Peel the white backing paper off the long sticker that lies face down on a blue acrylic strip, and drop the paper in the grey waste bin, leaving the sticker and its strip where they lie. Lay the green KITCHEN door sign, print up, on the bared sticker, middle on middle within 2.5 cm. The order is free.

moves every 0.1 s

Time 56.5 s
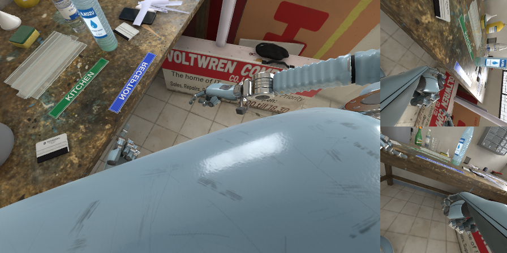C569 R518653329489593466424515563000t534619586i532666627m506563569r491558562l478558557e604555301 L455625290556474578536422448000t534381586i532333627m506437569r491442563l479442557e446586163 E480569

R470492501475527518500
R468489504472529520500
R469488507469532522500
R471486511466534525500
R474485515462536527500
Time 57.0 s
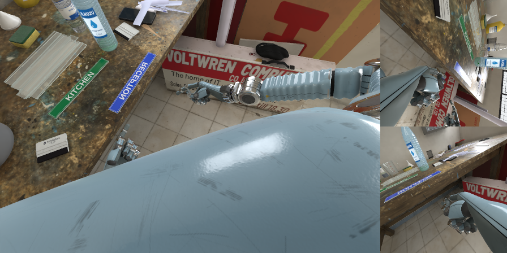C569 R499645331432550446459535584000t534619586i532666627m506563569r491558562l478558557e600566298 L455625290556474578536422448000t534381586i532333627m506437569r491442563l479442557e446586163 E480569

R477485520459537529500e492525488
R482486524457537531500e492527485
R489489527454538533500
R497493530452539536500
R505498531451540538500e489527477
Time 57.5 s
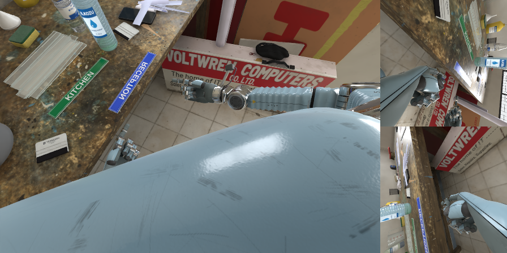C569 R489634347405468504475580554000t534619586i532666627m506563569r491558562l478558557e595579292 L455624290556474578536422448000t534381586i532333627m506437569r491442563l479442557e446586163 E480569

R513504531450540541500e489529472
R521511528450540544500e488527473
R527519524451541546500
R532526519453542547500
R536532512455543549500e486520472
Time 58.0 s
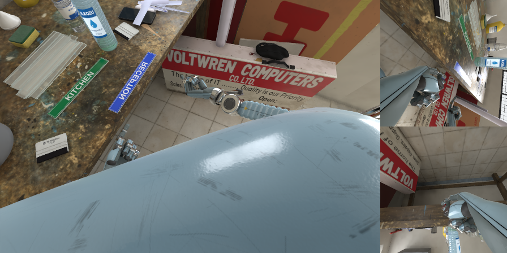C569 R505641366483466593428569513000t534619586i532666627m506563569r491558562l478558557e589593277 L455624290556474578536422448000t534381586i532333627m506437569r491442563l479442557e446586163 E480569

R541538506457545552500e486518473
R545544500459548554500e484517471
R549549492461552554500e482516471
R550552484465554549500e482514473
R546551478471551541500e482512477
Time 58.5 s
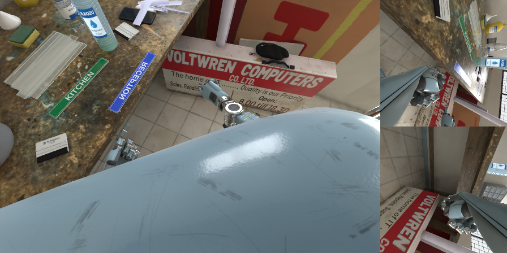C569 R534670363554560559423508563000t534619586i532666627m506563569r491558562l478558557e580601262 L455624290556474578536422448000t534381586i532333627m506437569r491442563l479442557e446586163 E480569

R539547474476545533500e483509482
R532542472478540527500e485507486
R525537470480534521500e486506489
R517533470482529517500e487505492
R511528471484524515500e488504494
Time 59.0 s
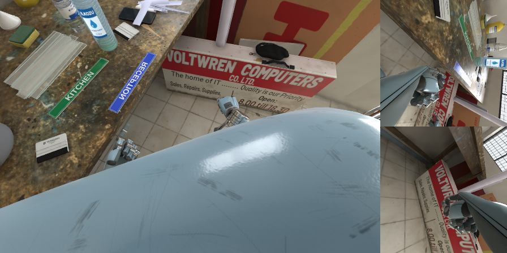C569 R549694344532594491479517596000t534619586i532666627m506563569r491558562l478558557e572605255 L455624290556474579536422448000t534381586i532333627m506437569r491442563l479442557e446586163 E480569

R506524473485520513500e490504495
R503520475487517512500e491503496
R499516479489515510500e493502497
R498512482491512508500e494502498
R497509486493509506500e495502498
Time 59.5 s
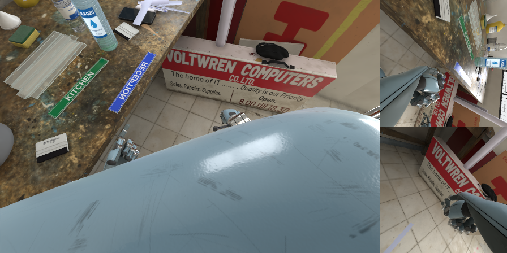C569 R549705330504593463504537593000t534619586i532666627m506563569r491558562l478558557e567607252 L455624290556474578536422448000t534381586i532333627m506437569r491442563l479442557e446586163 E480569

R498506489495506505500e497501498
R499503494497503503500
R500501498499501501500
hold
R499500500500500500500
hold
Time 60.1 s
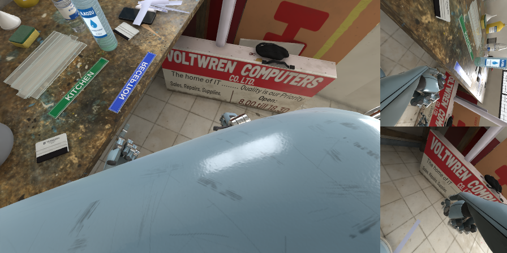C569 R548707326496591458508542590000t534619586i532666627m506563569r491558562l478558557e567607252 L455624290556474578536422448000t534381586i532333627m506437569r491442563l479442557e446586163 E480569

R500500500
Rt500497505i498500501
Rt499483521i494497501m500501502r500501501
Rt492446541i490492501m501504507r500501502l501500501
Rt486424536i490490500m501502508r500503506l502500502
Rt485431519i491493499m501504509r500502505l501502505
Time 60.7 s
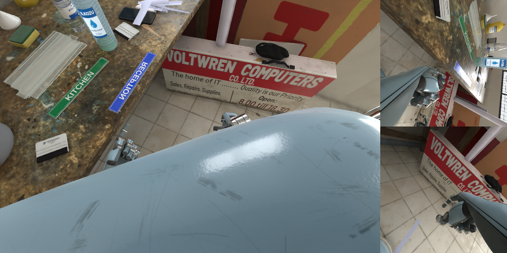C569 R548707326497591458507542590023t527573626i522658628m507565575r491559565l479558558e567607252 L455624290556474578536422448000t534381586i532333627m506437569r491442563l479442557e446586163 E480569

Rt489457502i494497499m500503506
Rt495477498m500503504r500501502
Rt498487497m500502502r500501502
Rl501501501
Rr500501502
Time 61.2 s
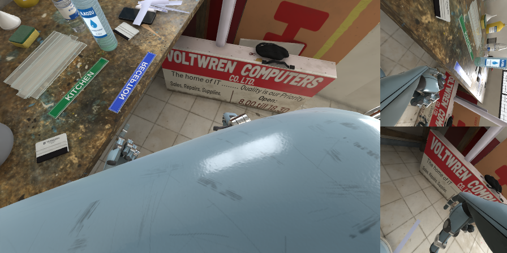C569 R548707326497591458508542590070t517525628i516655627m507569581r491561570l479560562e567607252 L455624290556474578536422448000t534381586i532333627m506437569r491442563l479442557e446586163 E480569

R500502500 L500502500
R500505500r499501501e498505499 L500505500e499505500
R500508500e498510498 L500508500e500509500
R500511499e498513498 L500511500e502512500
R500514500e499515499 L500514500e503514500
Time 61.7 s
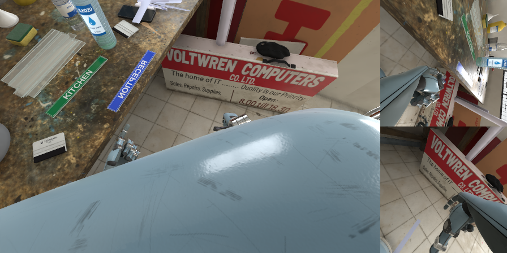C569 R548707326497591458508542590073t516523627i516655627m507569582r490562571l479561563e566607251 L455625289556474578536422448000t534381586i532333627m506437569r491442563l479442557e447586163 E480569

R500518500e499518499 L500518500e502517500
R500520500e498521500 L500521500e501519500
R500523500e497521501 L500523500e501520501
R500526500e497521503 L500525500e499520502
R500524500e497521502 L500524500e499519501
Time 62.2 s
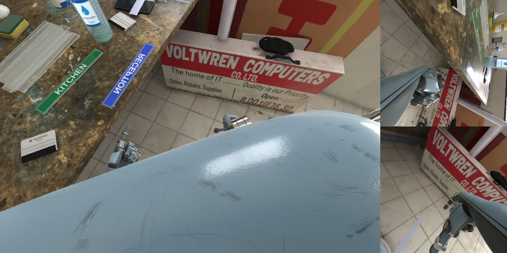C569 R549708324497591458507542590073t516523627i516655627m507569582r490562571l479561563e565607250 L456626288556474579536422448000t534381586i532333627m506437569r491442563l479442557e448585162 E480569

R500520499e499520499 L500521500e500518501
R500518499e499520499 L500519499e501518500
R500520499e499520500 L500519499e501518500
R500520500e499520501 L500520500e500518501
R500520500e499520501 L500520500e499518501
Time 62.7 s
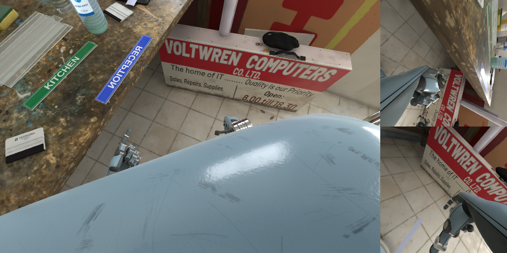C569 R549709322497591458508542590073t516523627i516655627m507569582r490562571l479561563e566607248 L456626285556474578536422448000t534381586i532333627m506437569r491442563l479442557e448584160 E480569

R500520500e499520500 L500519500e499518501
R500520499499500500500e499520500 L500520500e499518501
R500520500e499520500 L500520500e499517501
R500521500e499520500 L500521500e498518501
R500520500e500520499 L500520500500500499500e499517501
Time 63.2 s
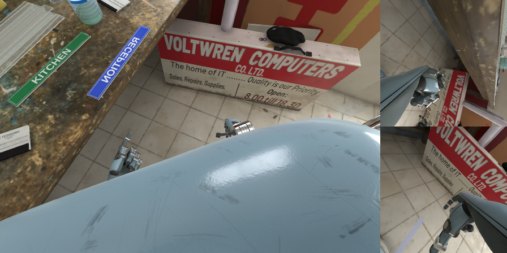C569 R550709319497590457507543590073t516523627i516655627m507569582r490562571l479561563e566607245 L457626283556474578536422448000t534381586i532333627m506437569r491442563l479442557e449582158 E480569

R500519500e500520499 L500520500e499517501
R501521500e499520500 L500521500e498517502
R501521499e499520500 L500521500e497517502
R500520500e500520500 L500520500e498516501
R500520500e500520499 L500519500e498516501
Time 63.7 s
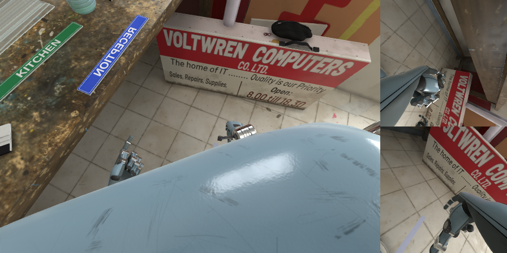C569 R552708315497590457507543590073t516523627i516655627m507569582r490562571l479561563e567608242 L459626280556474578536422448000t534381586i532333627m506437569r491442563l479442557e449581155 E480569

R500521500e499520500 L500521500e497517502
R500521499e499520500 L500521500e497516502
R500520500e499519500 L500520500e497516502
R500519500e499519500 L500519500e497515502
R500519500e500519500 L500519500e496515502
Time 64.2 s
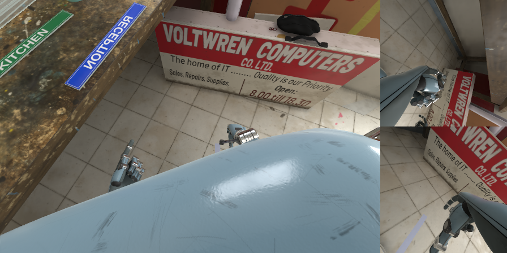C569 R554708311497590457508543590073t516523627i516655627m507569582r490562571l479561563e568606238 L460626275556474579536422448000t534381586i532333627m506437569r491442563l479442557e449578152 E480569

R500520500e499520500 L500521500e495515503
R500520500e499520500 L500521500e496515503
R500520500e499519501 L500521500e496515503
R500519500e499519501 L500519500e495514503
R499520500e499519501 L500519499e494514503
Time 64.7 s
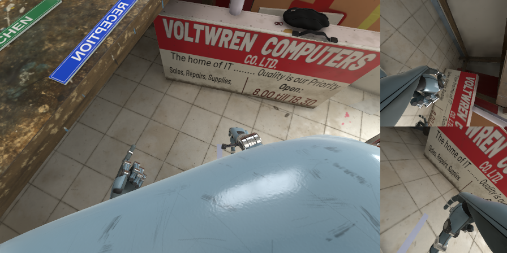C569 R555708306497590457508543590073t516523627i516655627m507569582r490562571l479561563e569605233 L462626270556473579535422448000t534381586i532333627m506437569r491442563l479442557e448575149 E480569

R500520499e499519500 L500520500e495514503
R500520499e499519500 L500520500e495515504
R500521500e499519501 L500520500e494515504
R500521501e498519502 L500521500e493515504
R500519500e499518500 L500519500e494514504
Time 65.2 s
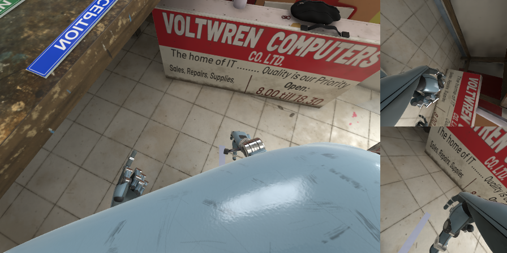C569 R557707301497590457507543590073t516523627i516655627m507569582r490562571l479561563e571604229 L464625265556474579536422448000t534381586i532333627m506437569r491442563l479442557e447571146 E480569

R500519500e499518500 L500519500e493514504
R500520500e499519500 L500520500e492514505
R500521500e498519501 L500521500e491515505
R500519501e498518500 L500519500e492514505
R499517501e499518500 L500517500e493513505
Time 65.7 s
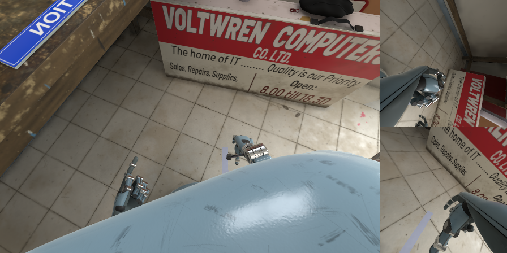C569 R559706296497590457507543590073t516523627i516655627m507569582r490562571l479561563e572602223 L466624260556473579536422448000t534381586i532333627m506437569r491442563l479442557e445567143 E480569

R499515501e500517498 L500515500e493512504
R500512501501500500500e500514498 L500512500e494510503
R500508501e499509499 L500509500e495507503
R500505501e499505500 L500505500
hold
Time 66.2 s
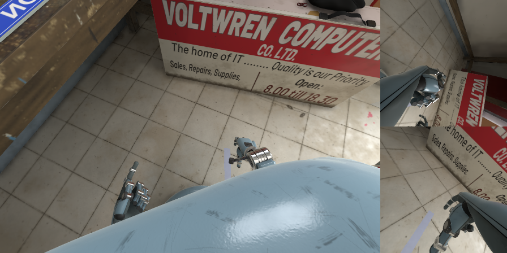C569 R560704292497591458507542590073t516523627i516655627m507569582r490562571l479561563e573600219 L467621256556473578536422448000t534381586i532333627m506437569r491442563l479442557e444563140 E480569

R500501500
hold
L500501500500500501500
L500501500
L500501500500500500500
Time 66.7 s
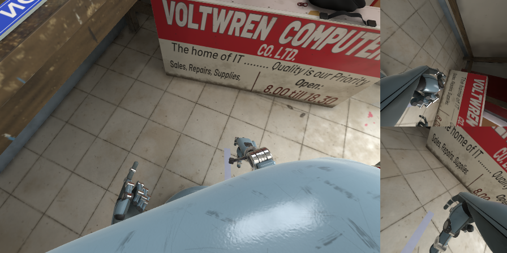C569 R560704292497591458507542590073t516523627i516655627m507569582r490562571l479561563e573601219 L467621256556474578536423448000t534381586i532333627m506437569r491442563l479442557e444563140 E480569

R501505499e498504499 L500505499e494503502
R501512498e497510499 L500512499e491508504
R501519497499500500500e497516500 L501519500e490513507
R500524498e496519502 L500524500499500499500e488517509
R500527498e495521504 L500527499e486519510
